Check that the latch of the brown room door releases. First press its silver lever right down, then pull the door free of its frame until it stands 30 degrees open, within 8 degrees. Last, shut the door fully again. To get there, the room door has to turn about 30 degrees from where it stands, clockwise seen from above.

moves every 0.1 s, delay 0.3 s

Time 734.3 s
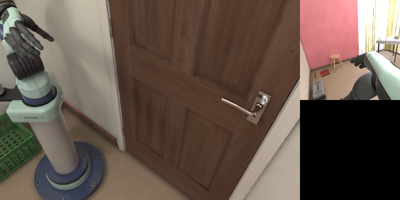C547 R427601400574564483508466406096t515488623i521606624m504606625r487607622l472604602e330596511

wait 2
R501499497499500501500
R503497493498500501500
R505495488496500502500
R507492483494500503500e504488485
R510490477492501504500e505484479
R513489472491501505500e508481474
R517487467489500506500e512478470
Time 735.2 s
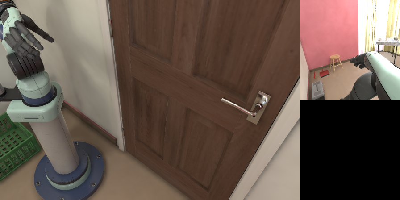C547 R427600399574565481508464407096t515488623i521606624m504606625r487607622l472604602e330595510

R522486464487499508500e516476466
R528485461484498509500e519475462
R534485459482498510500e523474458
R541486458480496510500
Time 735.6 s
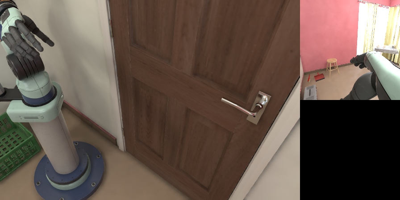C547 R431596390570567475510456411096t515488623i521606624m504606625r487607622l472604602e333589502

R548487459479495510500
R556489462477493511500
R563492465476491512500
R570497470475489513500
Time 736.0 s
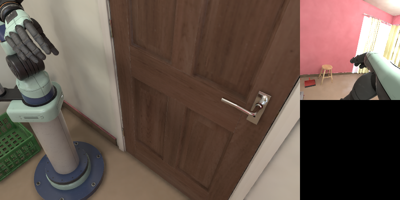C547 R441591376563568464518441421096t515488623i521606624m504606625r487607622l472604602e340581489

R577502476474486513500
R584508484474484513500
R589514493474481513500
R592522502474479514500
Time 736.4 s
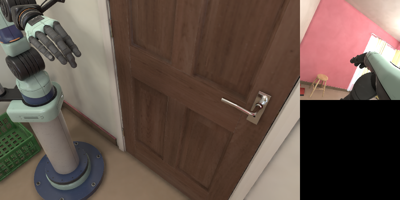C547 R461588364558565452534427441096t515488623i521606624m504606625r487607622l472604602e354574473

R592529509475478514500
R591537518476477514500
R589543526477475514500
R584549533478474514500e561517477
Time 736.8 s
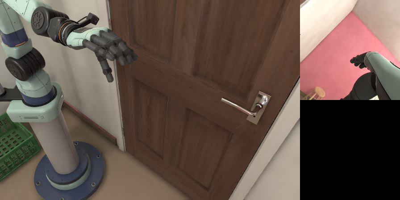C547 R489592361559559445554420473096t515488623i521606624m504606625r487607622l472604602e373572459

R578554538480474513500e560520483
R570558542482475513500e557522488
R562559543484476513500e552523491
R553558543486477512500e547523493
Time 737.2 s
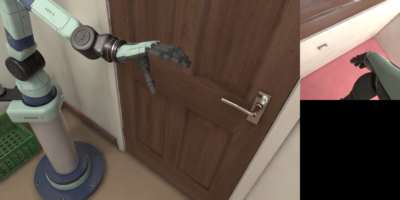C547 R519604368564554446569429511096t515488623i521606624m504606625r487607622l472604602e393576449

R545556542487478511500e542523496
R536553539489480510500e537522498
R529547536491482509500
R522540530493485508500
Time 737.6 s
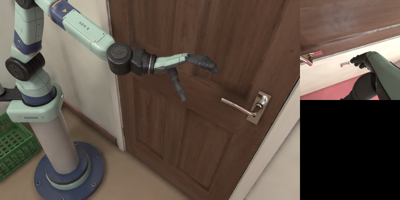C547 R541623382570554454571444543096t515488623i521606624m504606625r487607622l472604602e411583446

R517533524494488507500
R512524517496492505500
R507516511498495503500
hold
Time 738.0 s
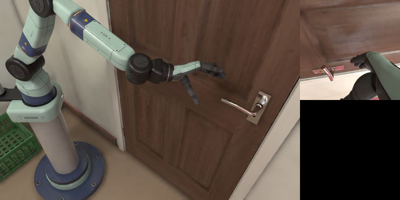C547 R551639395573557463565458563096t515488623i521606624m504606625r487607622l472604602e422589446

hold
hold
hold
R508505499t500506501i500494501m500493500r500493500l500495503
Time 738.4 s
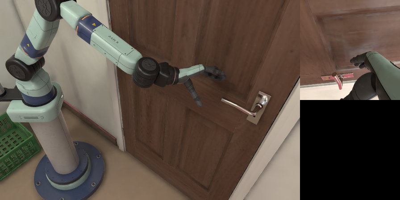C547 R554646400573559466562463570096t515488623i521606624m504606625r487607622l472604602e426592445

R517512498t500512501i500488501m500488500r500488500l500491505
R528519496t500513501i500486501m500488500r500488500l500491504
R534523495t500513500i500488500m500488500r500488500l501490504
R537526493t500512500i500489500m500488500r500488500l501492503
R537527492t500513500i500489500m500488500r500488500l500484502
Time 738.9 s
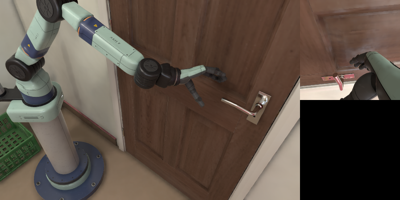C547 R558648399573559466562463570086t515496624i521596626m504598625r488598622l472598606e430595444

R535526491t500513500i500489500m500488500r500488500l500485501
R532524490t500511500i500488500m500488500r500488500
R528521490499500499500t500509500i500488500m500488500r500488500l500491499
R524518489t500509500i500487500m500488500r500488500l500489500
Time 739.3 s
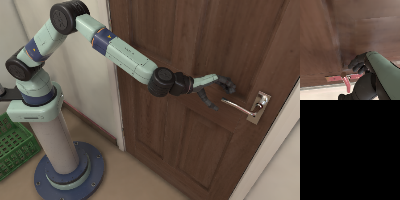C547 R568656398573559466562463570060t515510624i521584626m504585625r488585622l473587610e437604441

R519516491498500498500t500509500i500488500m500488500r500488500l500488500
R515514492497500496500t500510500i500494500m500495500r500495500l500495500
R511513494494500492500t500504500i500496500m500494500r500495500l500496500
R509513494490500487500t500504500m500497500
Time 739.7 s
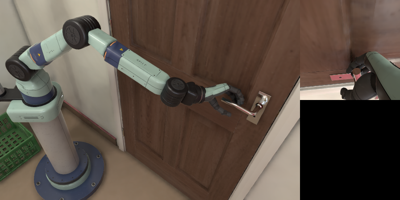C547 R578663395573559466562464570033t515522624i521569626m504570625r488570622l472571609e445615437

R508513494487500484500t500502499i500497499m500498499
R507513493486500483500t501512497i500493498m500497499
R507512493485500482500t500503499i500498499m500499499
R507512492485500482500t501508498i500496499m500497499
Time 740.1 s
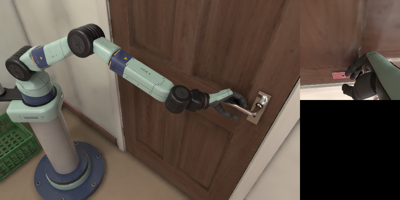C547 R582667392577552463559463572017t515530625i521561626m504562626r488562622l472564609e448621434

R508511492485501481500t499496502i500504501m500501501
R509510491485501481500
R509509491485500481500
R509508491485500482500
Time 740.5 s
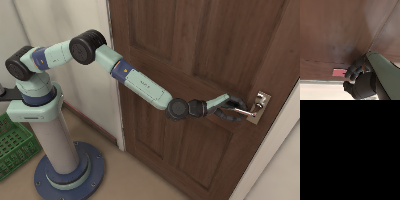C547 R585670390585529457551464578007t516537623i521557624m504559624r488561622l472563609e449626431

R508506492487500484500
R507504493490500487500
R504502495493500491500
hold
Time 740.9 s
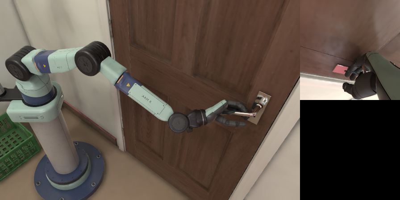C547 R588672388589504454545468583012t515533625i521560625m504560626r488561622l472563609e453636428

hold
hold
R502503497
hold
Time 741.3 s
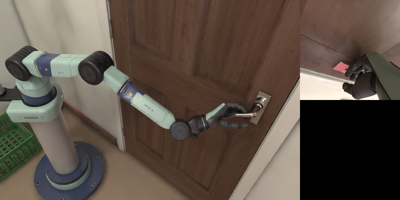C547 R589672387588490454541470586012t515533625i521560625m504560626r488561622l472563609e454644426

hold
R496502491499501500500
R489502484500502500500
R479502475500505500500
R471502468500506500500
R462501462500508501500
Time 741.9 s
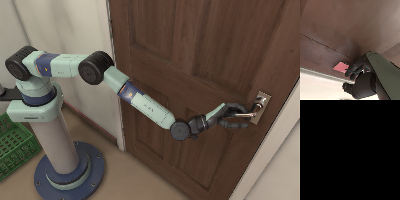C547 R589672387588490454542470586012t515533625i521561625m504560626r488561622l472563609e454643426

R455501458501509501500
R449501455500510501500
R446500455500510500500
R445500457500510500500
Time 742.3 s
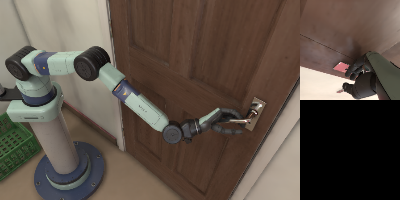C547 R581672378585491448548470582012t515533625i521561625m504560626r488561622l472563609e451636424

R444500459500511500500
R443500461500511500500
R441500463499511500500
R439500464499511500500
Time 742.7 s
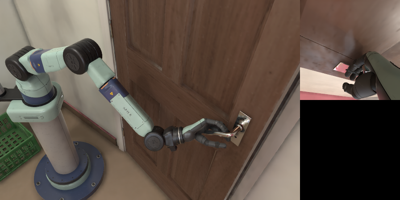C547 R564672364578492438557469576012t515533625i521561625m504560626r488561622l472563609e445626421

R438500466499511500500
R438500468500512500500
R438500471500511500500
R442500475500511500500
